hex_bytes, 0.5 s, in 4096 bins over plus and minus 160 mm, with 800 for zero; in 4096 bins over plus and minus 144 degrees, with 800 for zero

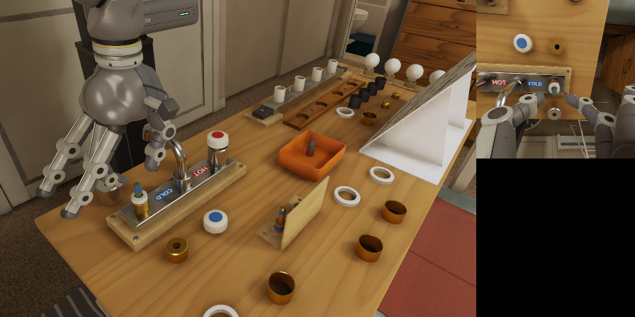R -154 331 407, -2 100 -4, -65 -4 -76, 38, tips 0 -32 176, 30 120 161, 0 29 178, -30 124 157. Base. Camera 468, 3 60 80, 100 -4 0

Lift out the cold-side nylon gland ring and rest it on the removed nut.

7C67FB818800800800C0B80080080080080A7F6800800800800800800800800800
